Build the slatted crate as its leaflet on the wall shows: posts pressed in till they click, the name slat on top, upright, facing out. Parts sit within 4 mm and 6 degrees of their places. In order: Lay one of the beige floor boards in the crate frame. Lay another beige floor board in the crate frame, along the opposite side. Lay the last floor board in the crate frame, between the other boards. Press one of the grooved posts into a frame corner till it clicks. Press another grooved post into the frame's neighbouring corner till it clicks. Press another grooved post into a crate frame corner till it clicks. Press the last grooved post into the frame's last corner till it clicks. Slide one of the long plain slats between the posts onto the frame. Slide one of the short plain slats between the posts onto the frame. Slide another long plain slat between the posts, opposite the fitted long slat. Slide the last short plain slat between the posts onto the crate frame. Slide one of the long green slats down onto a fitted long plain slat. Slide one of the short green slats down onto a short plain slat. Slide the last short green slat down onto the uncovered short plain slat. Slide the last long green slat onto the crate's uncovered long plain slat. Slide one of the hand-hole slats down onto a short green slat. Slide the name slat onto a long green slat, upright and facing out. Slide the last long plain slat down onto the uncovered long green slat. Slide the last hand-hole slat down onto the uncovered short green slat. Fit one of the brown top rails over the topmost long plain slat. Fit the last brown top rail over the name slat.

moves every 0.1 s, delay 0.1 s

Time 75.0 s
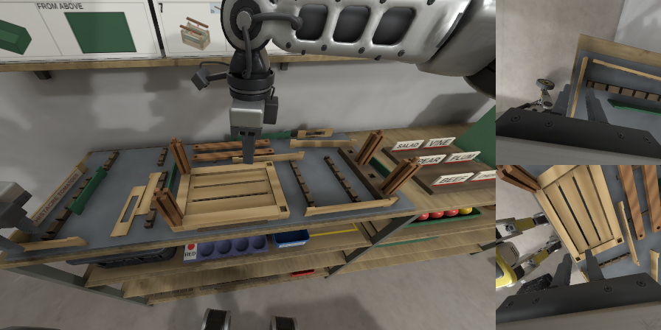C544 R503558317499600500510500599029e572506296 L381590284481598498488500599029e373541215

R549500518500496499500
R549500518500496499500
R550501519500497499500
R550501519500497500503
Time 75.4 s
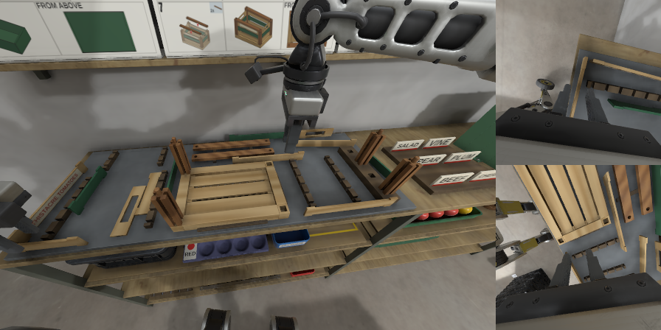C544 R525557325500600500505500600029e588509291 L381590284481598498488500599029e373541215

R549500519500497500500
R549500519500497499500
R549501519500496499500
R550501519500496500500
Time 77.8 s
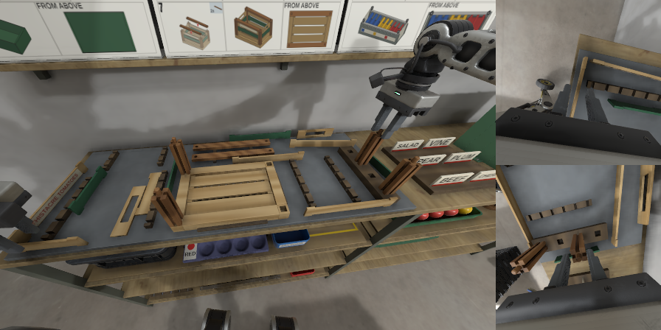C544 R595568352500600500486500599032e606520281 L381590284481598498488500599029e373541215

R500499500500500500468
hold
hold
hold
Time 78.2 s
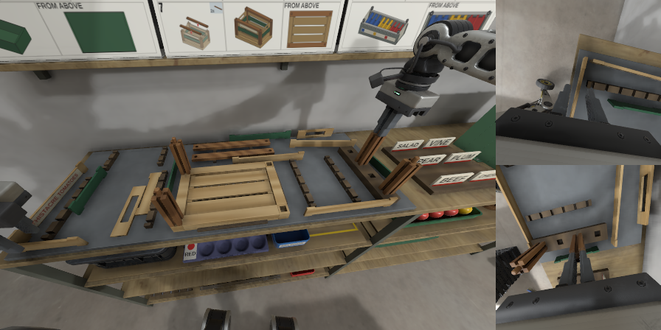C544 R595568352500600500486500599008e606520281 L381590284481598498488500599029e373541216

R500499500
R500492500
R499484500
R494479499
R486479499
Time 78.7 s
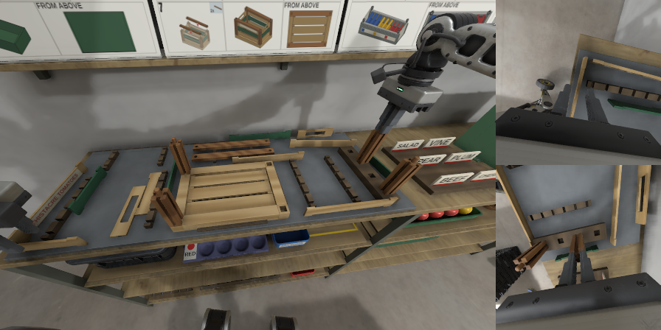C544 R595564352500600500486500599009e605519281 L381590284481598498488500599029e373541215

R469484499
R454491499
R447496499
R446497498e484493511
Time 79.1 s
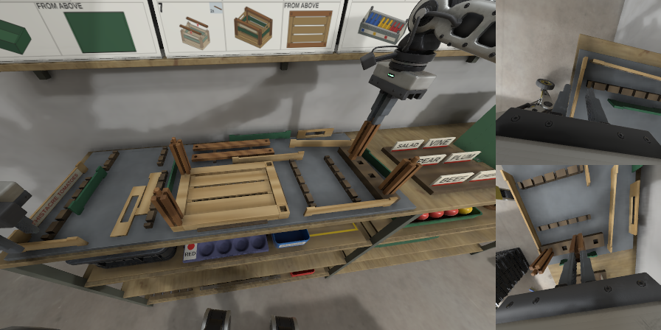C544 R582557352500600500486500599009e602515284 L381590284481598498488500599029e373541216

R446498498
R445499498
R445500498
R445499498
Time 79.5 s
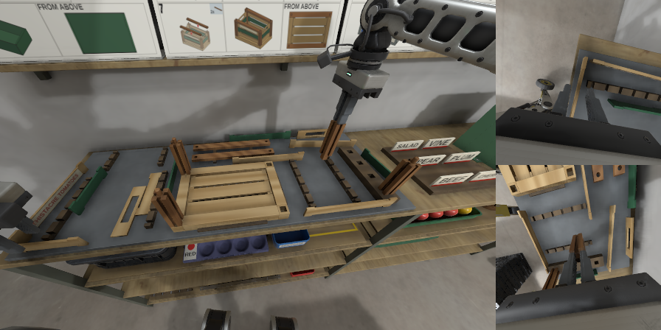C544 R558557351500600500486500599009e594513289 L381590284481598498488500599029e373541216

R446499498
R446500498
R447502498
R451504498
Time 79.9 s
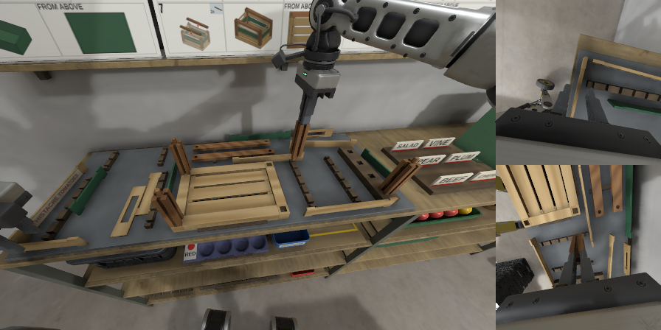C544 R533557350500600500486500599009e580512296 L381590284481598498488500599029e373541215

R465508499
R481510500
R493508500
hold
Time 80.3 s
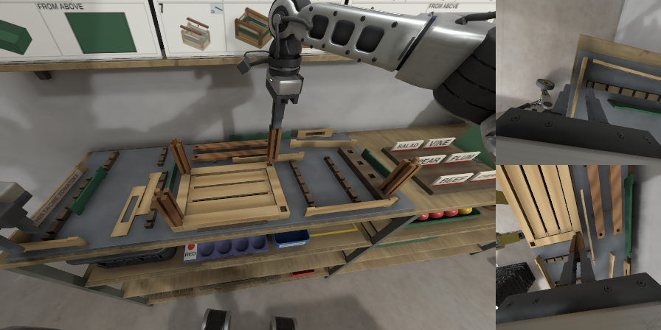C544 R518560349500600500486500599009e569514299 L381590284481598498488500599029e373541215

R500501500
R501501500
hold
hold
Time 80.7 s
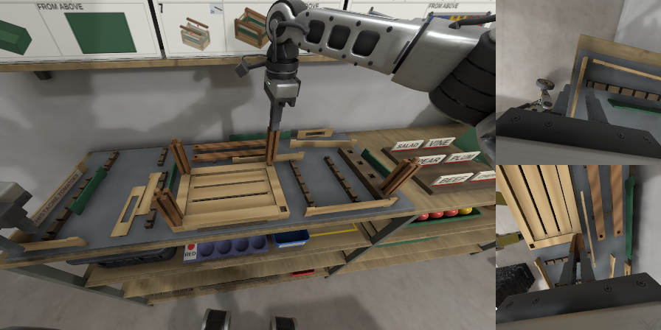C544 R517561349500600500486500599009e569514299 L381590284481598498488500599029e373541215

R499498500500503501500
R499497500499505501500
R500499500
R499502500
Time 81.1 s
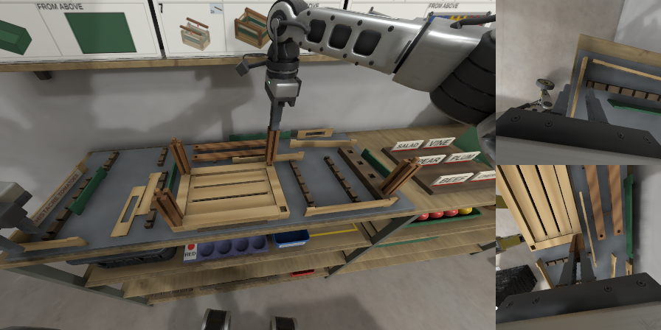C544 R517560349499600499490501600009e569514299 L381590284481598498488500599029e373541215

hold
hold
hold
R500502500501500500500
R500505500501501500500
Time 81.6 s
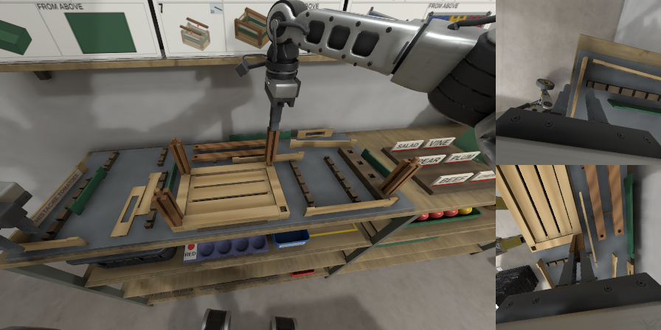C544 R517561349499600499491501600009e568514299 L381590284481598498488500599029e373541215

R501507500
R500506500
hold
R500501500
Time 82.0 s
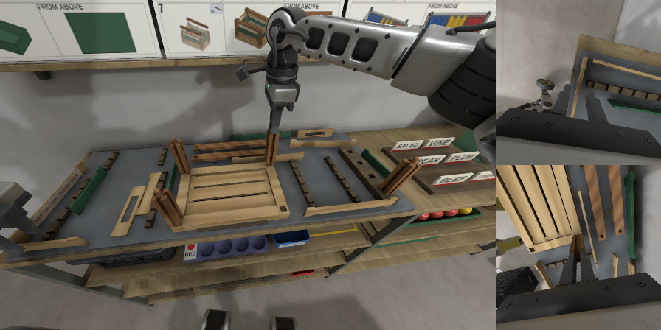C544 R517564349499600500492500600009e569516299 L381590284481598498488500599029e373541215

hold
hold
R500505500
R500510500
R500512500
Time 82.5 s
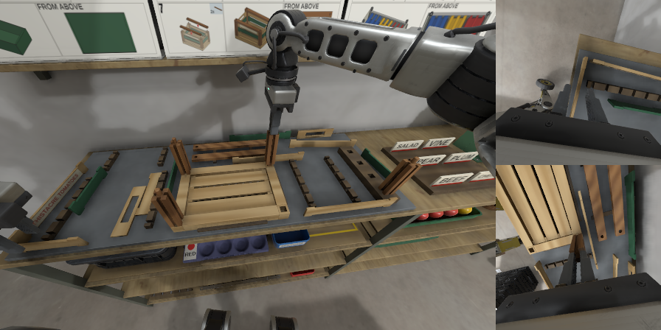C544 R517565349499600500492500600009e569516300 L381590284481598498488500599029e373541216

R500511500
R500513500
R500516500
R500516500
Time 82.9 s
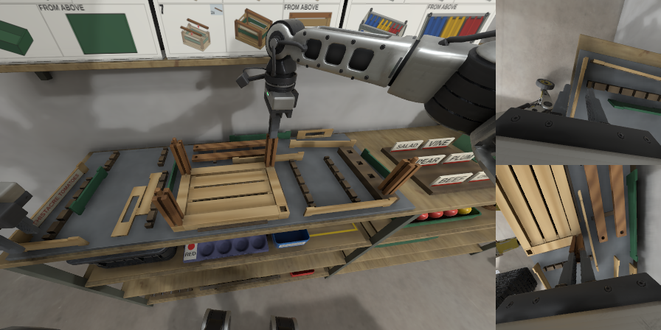C544 R517567350499600501492499600009e570518300 L381590284481598498488500599029e373541216

R500515500
R500509500
R500503500
R500498500
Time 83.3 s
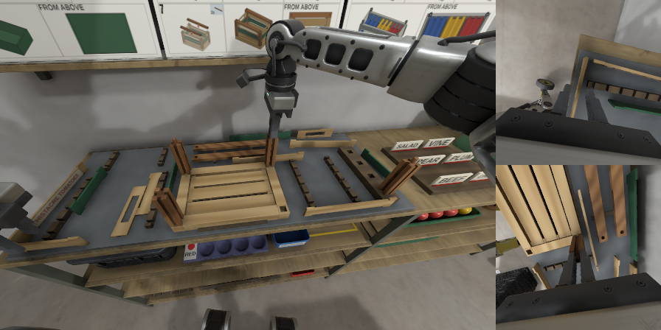C544 R517567349499600500492500600009e569517300 L381590284481598498488500599029e373541216

R500495500
hold
R500496500
hold
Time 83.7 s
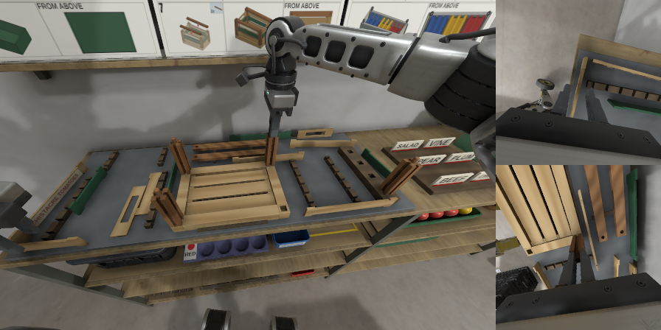C544 R517566349500600500492500600009e569517300 L381590284481598498488500599029e373541215

hold
R500500500
R500503500500500500517
R500503500
hold
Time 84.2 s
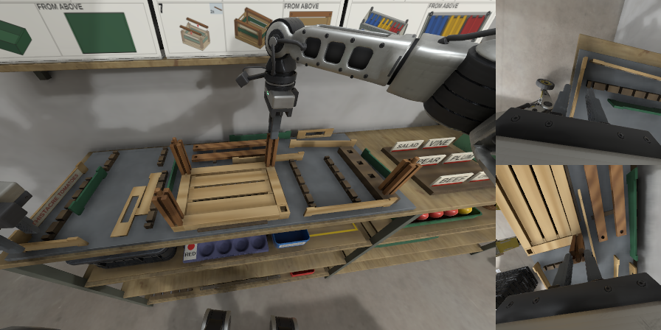C544 R517567349500600500492500600026e569517300 L381590284481598498488500599029e373541215

hold
R500499499
R500493499
R501486500
R507482498e505488496
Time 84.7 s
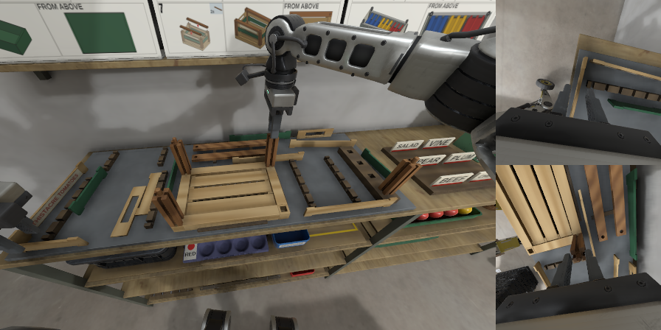C544 R517565349500600500492500600026e569517300 L381590284481598498488500599029e373541215

R516482495
R530487490500499500500
R542493486
R549498484
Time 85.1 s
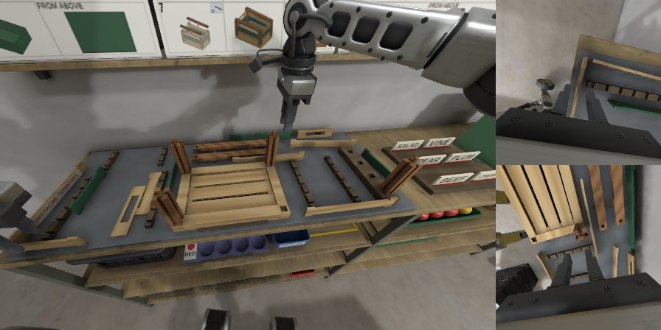C544 R527558346500600501491499600026e576512297 L381590284481598498488500599029e373541215

R550499484499499500503
R549500484
R549500484
R550500484500499500500
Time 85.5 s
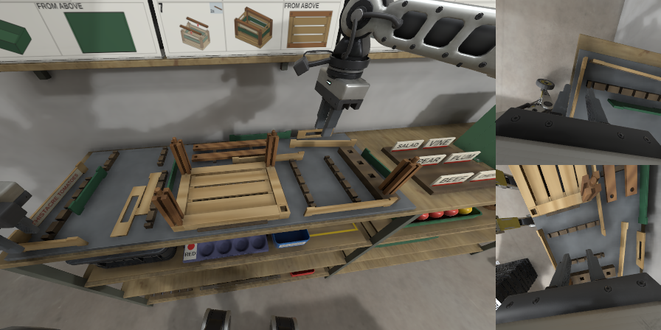C544 R549558339500600500490500599029e595513288 L381590284481598498488500599029e373541215

R550500484500499500503
R550500484e530502469
R549501484
R549502483
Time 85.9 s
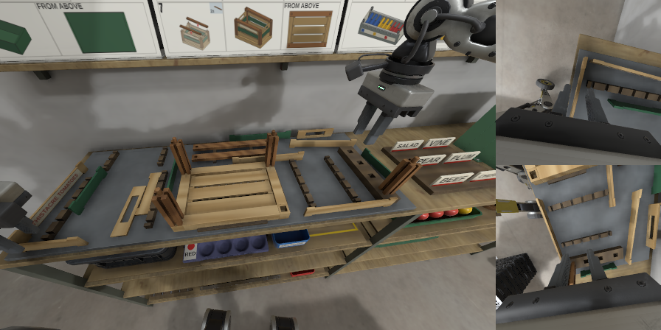C544 R571558332499600501489499599032e611515275 L381590284481598498488500599029e373541215

R549502484499499499500
R548503485
R544506486500499500500
R531509489
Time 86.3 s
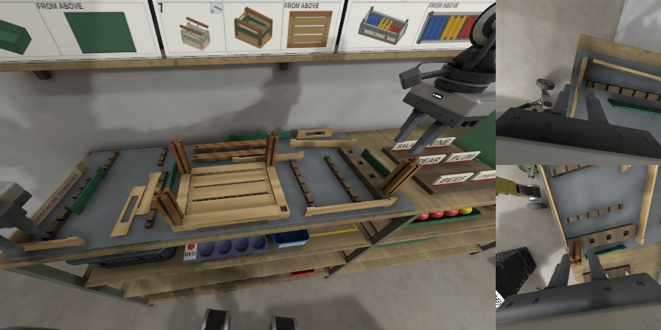C544 R593559325500600500488500599032e620519262 L381590284481598498488500599029e373541215

R517510494
R507507498
hold
hold
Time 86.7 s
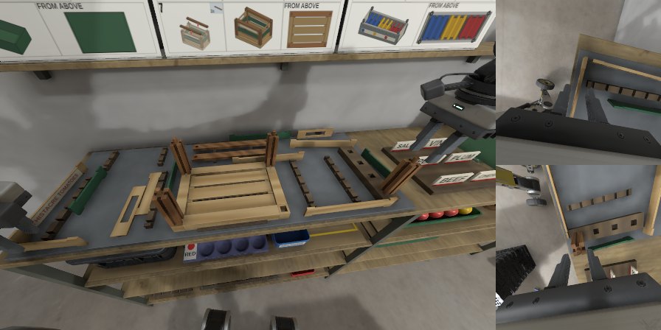C544 R600562322499600500487500599032e624521256 L381590284481598498488500599029e373541215

hold
hold
hold
R499499501
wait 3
R499506500500499500500
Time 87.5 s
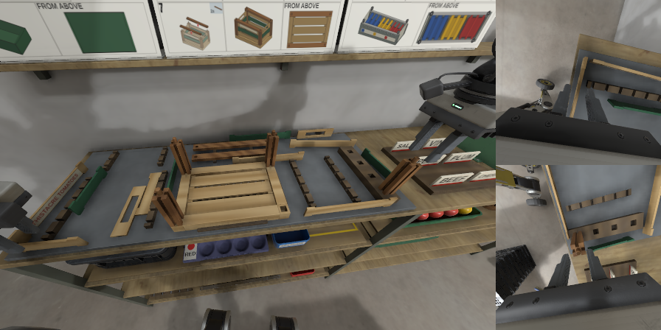C544 R599562323500600500487500599032e623521256 L381590284481598498488500599029e373541215

R498511499
R499513499
R500512500
R500508500
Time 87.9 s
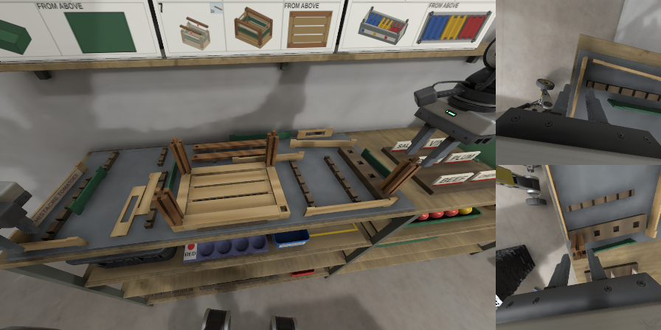C544 R599566322500600500486500599032e624522256 L381590284481598498488500599029e373541216

hold
hold
R500500500500500500468
hold
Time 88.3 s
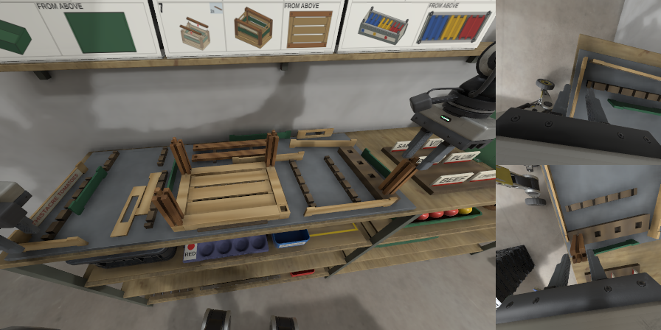C544 R599568322500600500486500599032e624523255 L381590284481598498488500599029e373541215

hold
hold
R500500500
R500493500
R499485500
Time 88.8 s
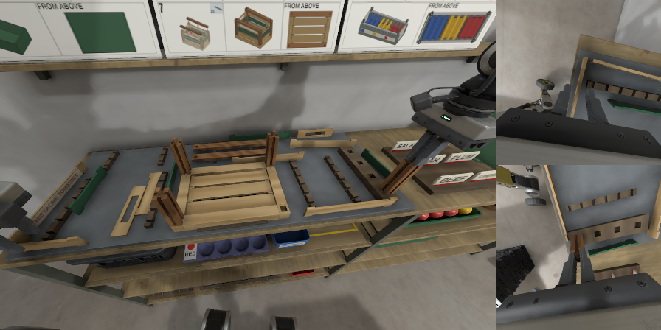C544 R599568322500600500486500599009e624523255 L381590284481598498488500599029e373541215

R494479499
R486478497
R470484494e495489508
R456491492
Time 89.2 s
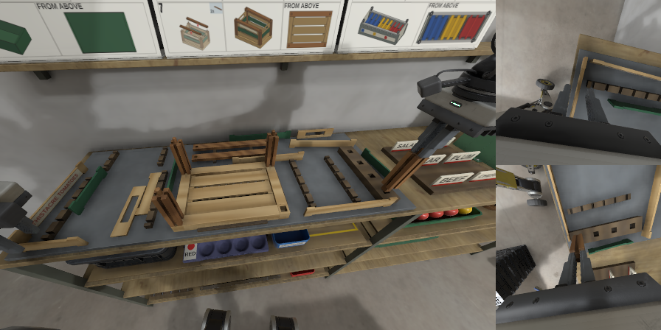C544 R596560322500600500486500599009e623521257 L381590284481598498488500599029e373541215

R448495490
R446497489
R447499489
R447499489e483489523
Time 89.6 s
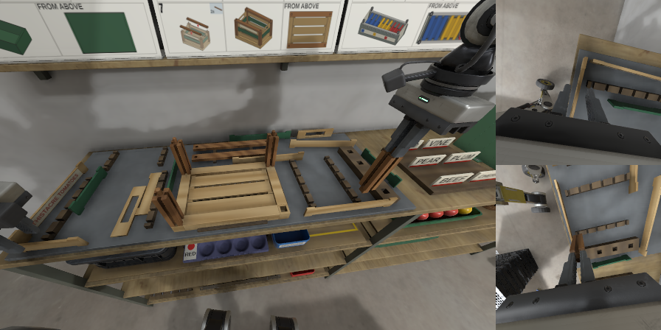C544 R574557317500600500486500599009e619517263 L381590284481598498488500599029e373541215

R446499489
R446498490
R447499490
R447500489
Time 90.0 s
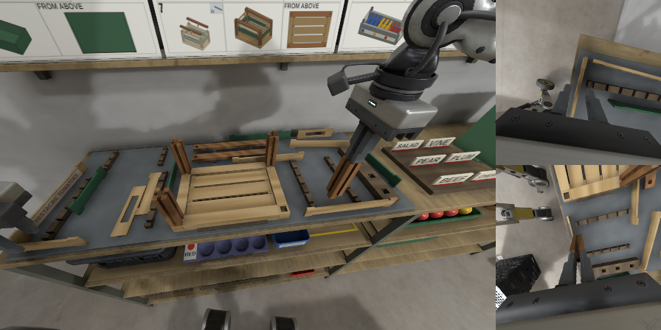C544 R550556313500600500486500599009e610512274 L381590284481598498488500599029e373541216

R448502489e467489526
R452504491e467490523
R466508494
R482511496
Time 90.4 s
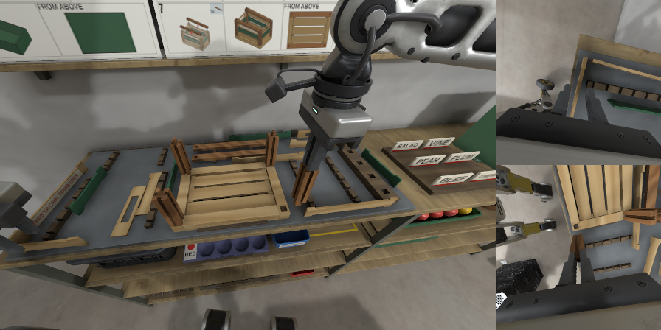C544 R528557308500600500486500599009e596508286 L381590284481598498488500599029e373541216

R493508498
R498504500
hold
hold
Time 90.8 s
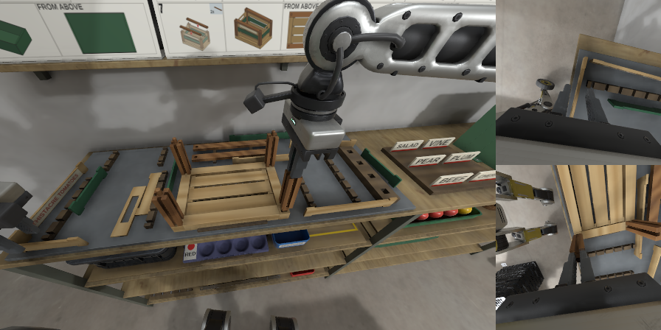C544 R522561307500600500486500599009e592509289 L381590284481598498488500599029e373541216

hold
hold
R500502500500501500500
R500505500
R500507500
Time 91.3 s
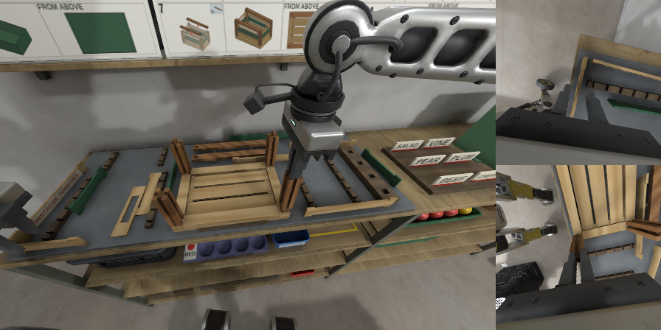C544 R522562307500600500487500599009e592509289 L381590284481598498488500599029e373541215

R500506500
R500504500
hold
hold
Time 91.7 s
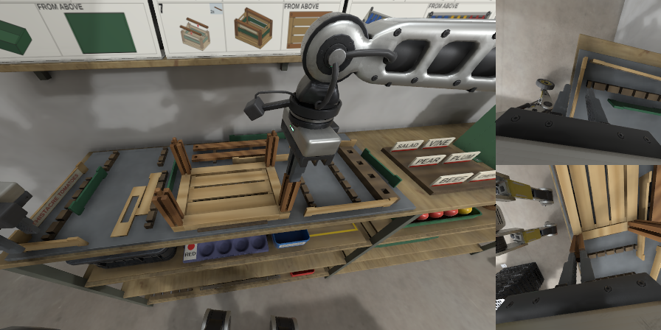C544 R522564307500600500487500599009e592511289 L381590284481598498488500599029e373541215

hold
R500504500
R500509500
R500512500
R500512500
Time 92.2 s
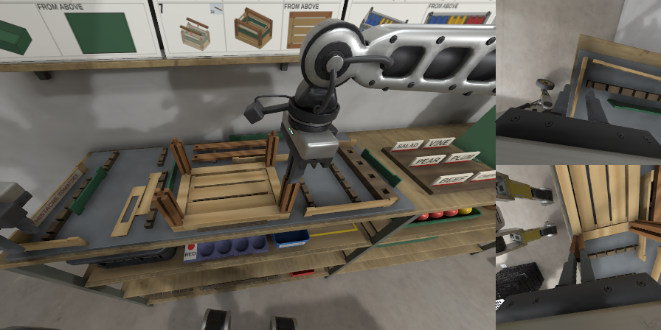C544 R522566307500600500487500599009e592511289 L381590284481598498488500599029e373541215

R500513500
R501516500
hold
hold
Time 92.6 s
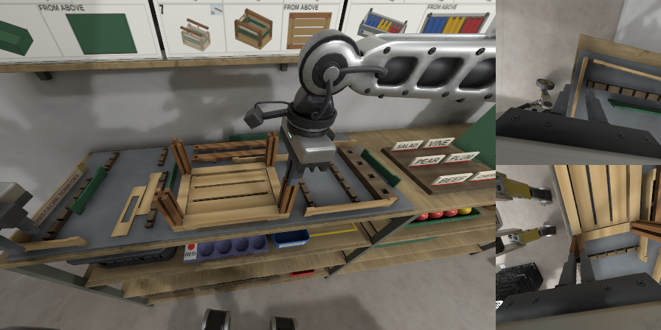C544 R522567308500600501487499599009e593513290 L381590284481598498488500599029e373541216

R500509500
R500502500
R500498500
R500495499
R499494499
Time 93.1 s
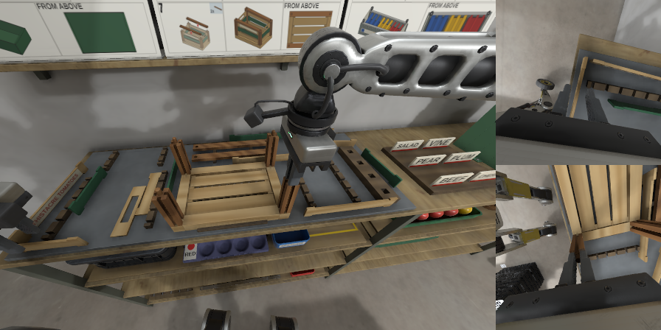C544 R522567307500600500487500599009e592512290 L381590284481598498488500599029e373541215

R500496500
hold
hold
R500501500
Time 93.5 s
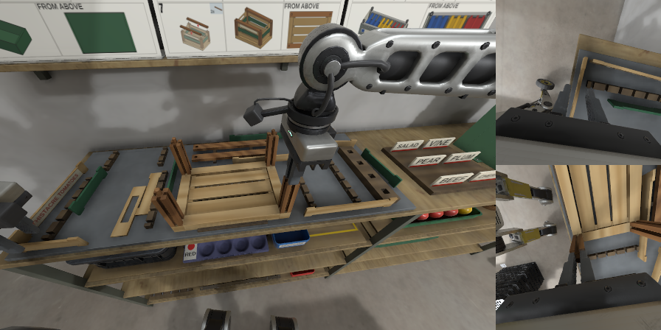C544 R522566307500600500487500599009e592512290 L381590284481598498488500599029e373541215

R500503500500501501517
R500503500
R500501500500500500500
hold
